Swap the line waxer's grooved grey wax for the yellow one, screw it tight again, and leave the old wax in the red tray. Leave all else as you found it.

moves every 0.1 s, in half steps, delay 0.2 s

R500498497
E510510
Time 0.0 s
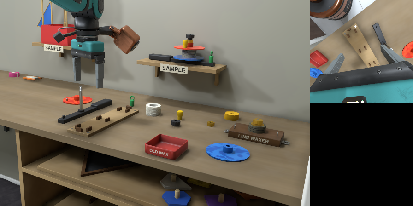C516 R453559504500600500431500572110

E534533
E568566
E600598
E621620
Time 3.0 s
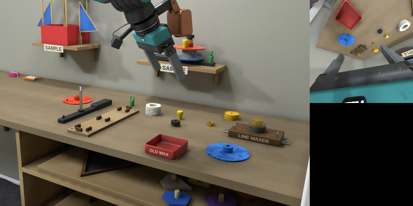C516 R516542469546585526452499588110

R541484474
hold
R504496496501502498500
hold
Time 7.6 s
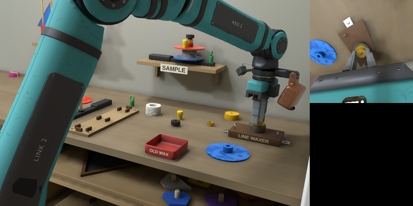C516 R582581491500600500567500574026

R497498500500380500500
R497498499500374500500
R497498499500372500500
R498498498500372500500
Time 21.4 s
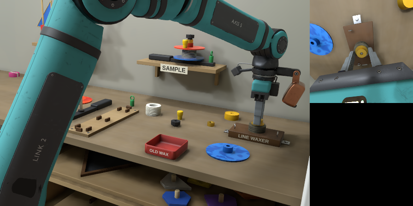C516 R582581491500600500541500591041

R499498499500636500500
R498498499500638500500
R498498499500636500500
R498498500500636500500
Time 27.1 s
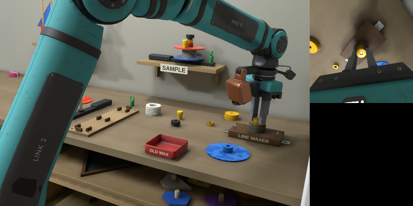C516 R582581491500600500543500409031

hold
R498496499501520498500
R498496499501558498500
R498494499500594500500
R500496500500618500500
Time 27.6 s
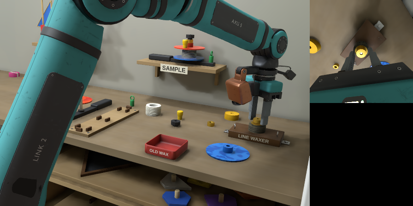C516 R582581491500600500540500408041

R500496500500630500500
R500498498500636500500
R498498499500636500500
R497498499500636500500
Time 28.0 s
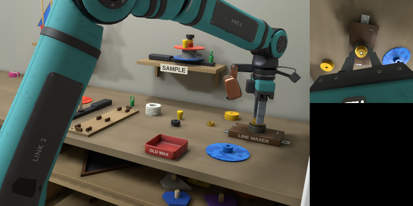C516 R582580491500600500488500401041

R497498500500636500500
R498498499500638500500
R498498499501636498500
R498498499501636498500
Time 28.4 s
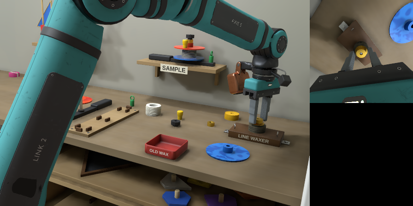C516 R582580491500600500413500451041

R498496500500636498500
R498498498500638500500
R497498499500638500500
R499498498500636500500
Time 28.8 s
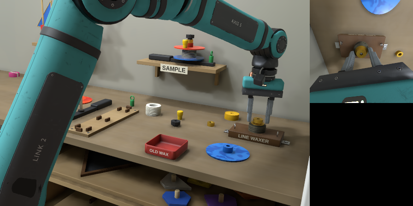C516 R582581491500600500405500532041

R499498499500636500500
R498498499500636500500
R498498499500636500500
R498496500500636498500
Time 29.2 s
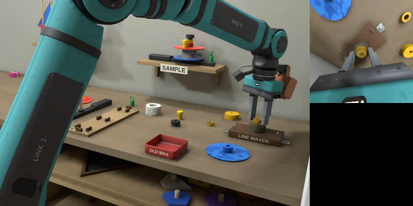C516 R582581491500600500450500587041

R498498500500636498500
R498498500500636500500
R498498501500636500500
R500498500500638500500
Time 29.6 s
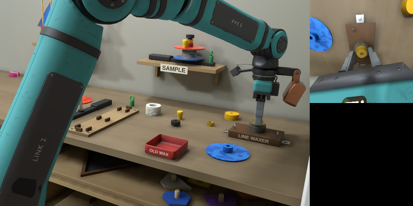C516 R582581491500600500540500591041

R499498499500638500500
R498498499500636500500
R498498499499636502500
R498498500500636502500
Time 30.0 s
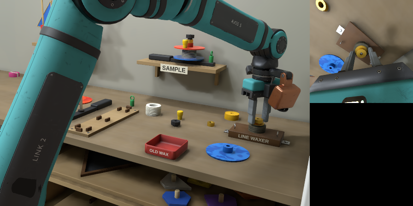C516 R582581491500600500595499531041

R498498500500626500500
R497496499500586500500
R497496499500542500500
hold
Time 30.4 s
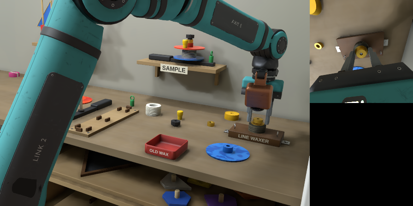C516 R582581491500600500588500452041

hold
hold
R499498498500500500460
hold
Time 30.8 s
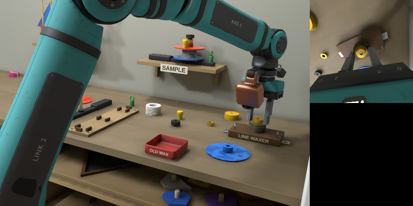C516 R582581491500600500577500437041

hold
hold
R500498500500490500500
R500498500500450500500
R500496500500406500500
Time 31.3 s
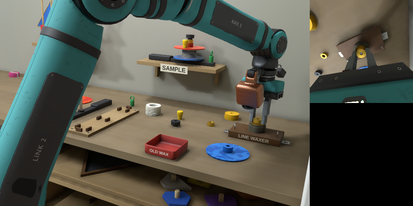C516 R582581491500600500577500437026

R499496498500374500500
R497496499500364500500
R498496499500364500500
R498496498500364500500
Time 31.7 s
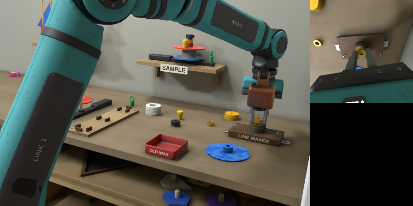C516 R582581491500600500597500477025

R498496500500364500500
R498496499500362500500
R498496499500362500500
R499496499500364500500
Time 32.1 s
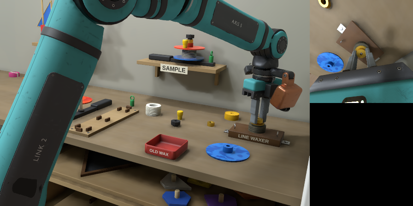C516 R582581491500600500588500547025

R497494499500364500500
R497494499500364500500
R498494498500362500500
R498494498500362500500
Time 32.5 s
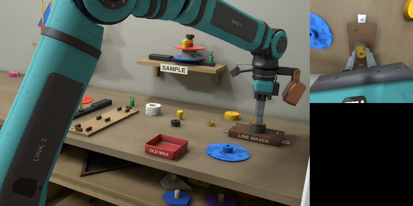C516 R582581491500600500514500599025

R497494497500364500500
R496494498500364500500
R497494497500364500500
R498494497500364500500
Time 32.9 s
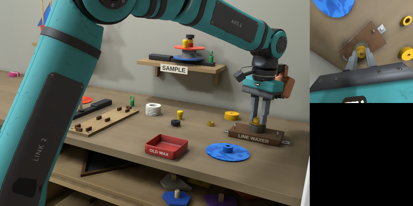C516 R582581491500600500436500577025

R496494497500364500500
R498492499500362500500
R498492498500362500500
R498492498500362500500
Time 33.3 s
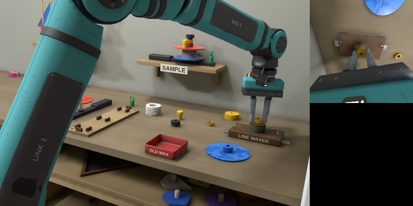C516 R582581491500600500400500505025

R499492497500364500500
R499492497500364500500
R499492499500364500500
R499492498500364500500
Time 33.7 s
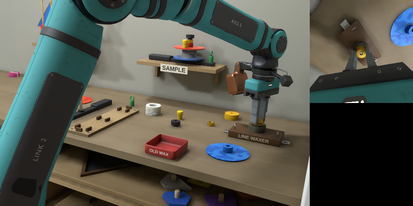C516 R582581491500600500430500429025

R499492498500364500500
R498492498500374500500
R498492498500414500500
R499492498500456500500
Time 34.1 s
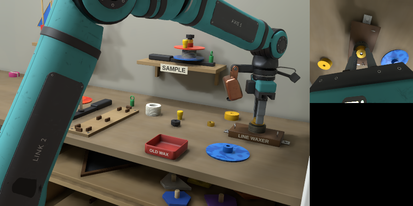C516 R582581491500600500495500400025

hold
hold
hold
R498498499
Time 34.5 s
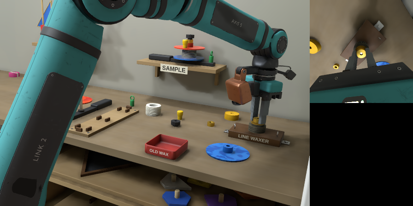C516 R582581491500600500542500409025

hold
hold
hold
R498498499500500500516
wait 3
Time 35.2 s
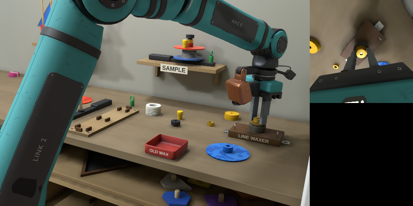C516 R582581491500600500543500409041

R498496499500506500500
R498494499500538500500
R498492499500578500500
R498494499500612500500
R498496500500628500500
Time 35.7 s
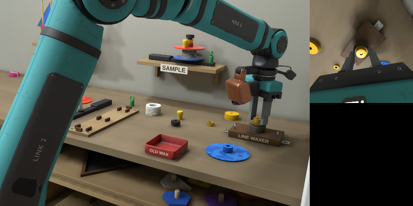C516 R582580491500600500537500407041

R498496498500632500500
R500498498500634500500
R499498498500634500500
R499498498500636500500
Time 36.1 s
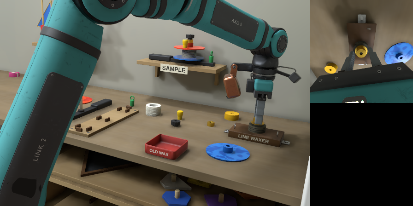C516 R582580491500600500466500406041

R497498500500636500500
R497496500500634500500
R498498499501634498500
R498498500500634498500
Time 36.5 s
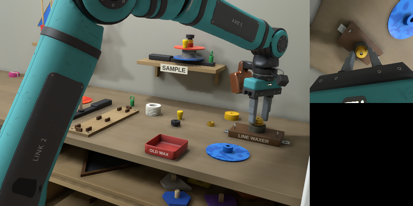C516 R582580491500600500413500451041

R498498498500634498500
R498498500500634500500
R497498499500636500500
R497498500500636500500
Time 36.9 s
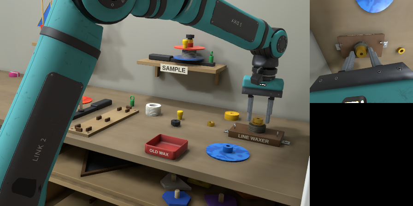C516 R582580491500600500405500531041

R499498499500634500500
R498498499500634500500
R500498500500634500500
R498498500500636500500
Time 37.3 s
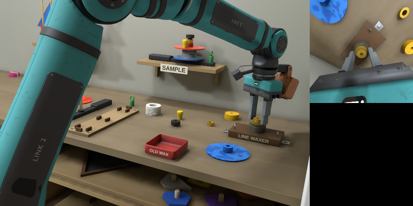C516 R582580491500600500458500591041

R498496500500634500500
R498498499500634500500
R499498498498634501500
R499498498498636501500
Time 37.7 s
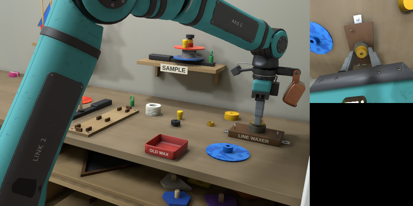C516 R582580491500600501547500588041

R500498500500636500500
R497498501500634500500
R498498499500634500500
R498498500500632500500
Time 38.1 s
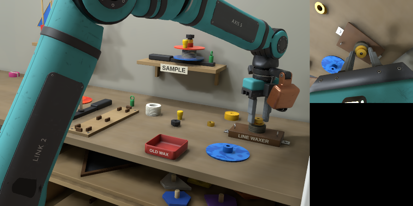C516 R582581491500600500594500535041

R498498498500602500500
R497496499500558500500
hold
hold
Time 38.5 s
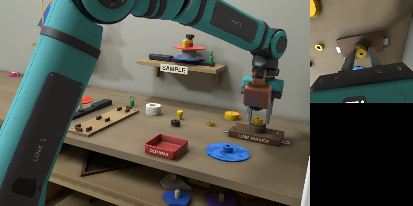C516 R582581491500600500587500451041

hold
R500498500500500500460
hold
hold
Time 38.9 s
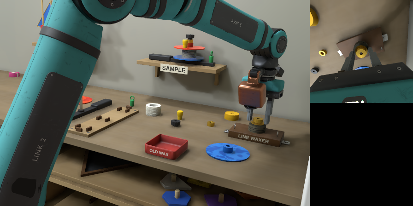C516 R582580491500600500582500443041

hold
R499498498500498500500
R499498498500466500500
R499498498500422500500
R500496500500386500500
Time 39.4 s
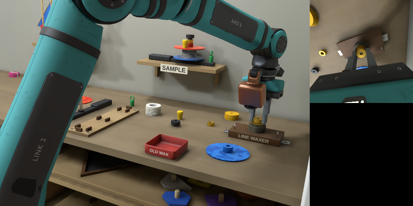C516 R582580491500600500582500443027

R498496501500370500500
R498496500500366500500
R498496500500364500500
R498494500500364500500
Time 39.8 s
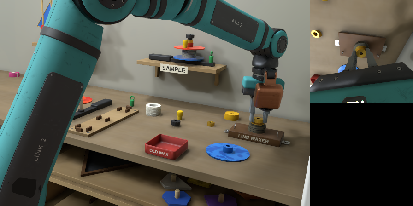C516 R582580491500600500599500486027

R498494499500366500500
R498494499500366500500
R497494500500366500500
R497494499500364500500
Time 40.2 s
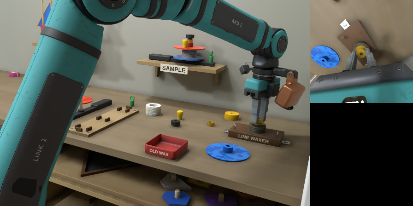C516 R582580491500600500577500563027

R497492499500364500500
R498492498500364500500
R498492500500364500500
R496492499500364500500
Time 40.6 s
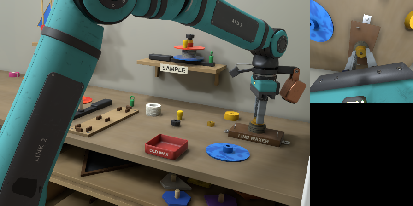C516 R583580491500600500506500600027

R496492498500366500500
R498490499500366500500
R499490498500366500500
R499490498500364500500
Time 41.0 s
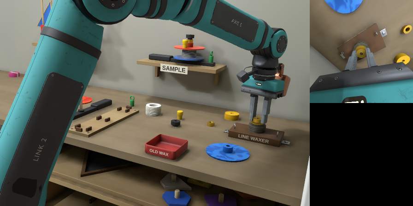C516 R582580491500600500424500565027

R498494499500366500500
R498498500500398500500
R498498500500442500500
hold
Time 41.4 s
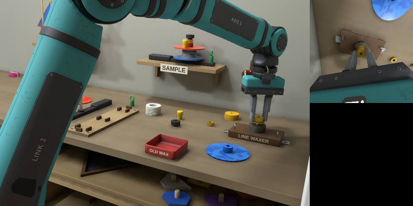C516 R582579491500600500401500488027

hold
hold
R498494499
R498492499
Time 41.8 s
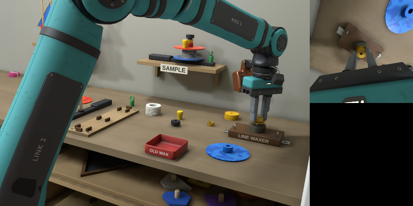C516 R582579491500600500407500464027

R498490499
R498488499
R498486499
R498484499
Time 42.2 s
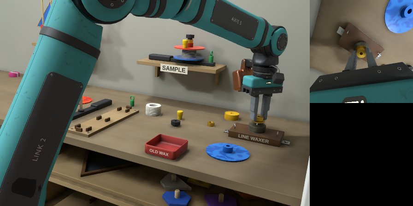C516 R582579491500600500407500464027

R498480499
R496472499
R489460500500502500500
R475452499500506500500
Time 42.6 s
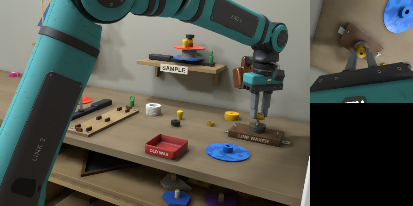C516 R582576491500600500407500464027

R440472500500516500500
R403500502500524500500
R376526504500530500500
R368534502500532500500
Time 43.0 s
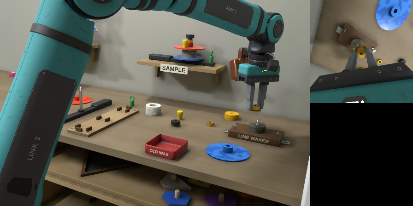C516 R576571491500600500405500469027

R370536503500534500500
R377538502500532502500
R407548501500524502500
R440560501500516502500
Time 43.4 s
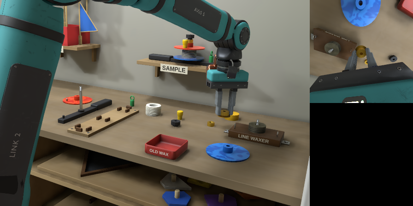C516 R554577492501600500401501489027

R470562500
R488554500
R496538498
R498524498
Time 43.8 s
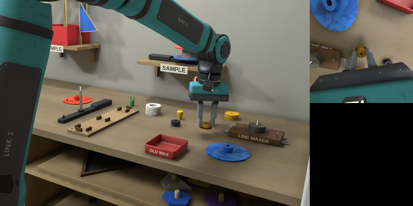C516 R544587492500600499400500498027

R500512498
hold
hold
hold
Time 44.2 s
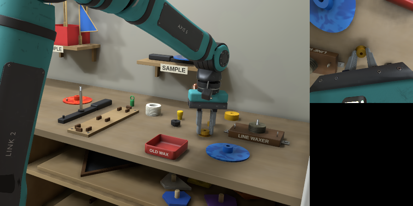C516 R543592492500600500400500498027

hold
hold
hold
R500498498
hold
hold
R498498498500500500522
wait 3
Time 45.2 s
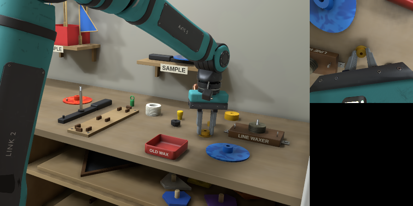C516 R544592492500600500400500498027

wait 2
R502468498
R506440498504502498500
R524416498514518498500
R544414501526534496500
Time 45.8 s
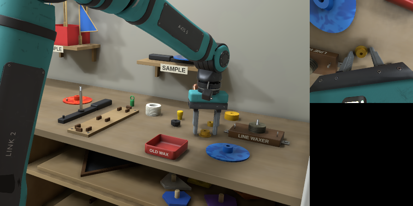C516 R544591492500600499400500498049

R564426501536548494500
R576442501541556491514
R581462498543558488500
R585480496541560484500
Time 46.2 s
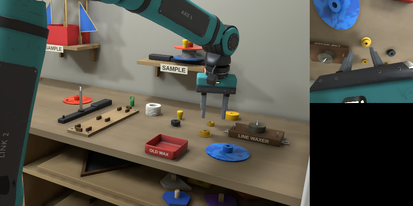C516 R550577492502599512401501515049

R587492496542560480500
R586498497540558476500
R586498494537558472500
R580504494531556471500
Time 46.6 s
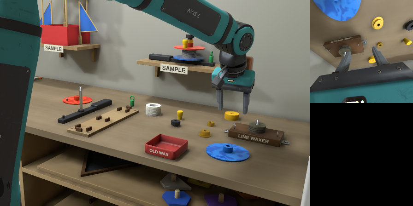C516 R565573492519593533413500549063

R569516496524544475500
R551534501516530482500
R531546504508516488500
R516550506
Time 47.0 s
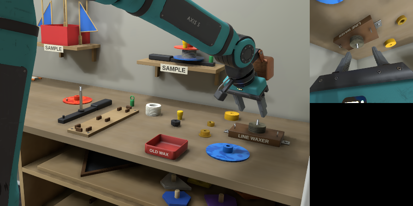C516 R579573491544581540433500575063

R508544503
R502538501
R498524499
R498508499500500500480
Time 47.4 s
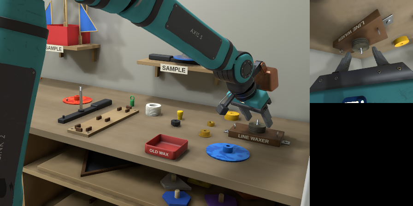C516 R584581492551577539439500579063

hold
hold
R498498499
hold
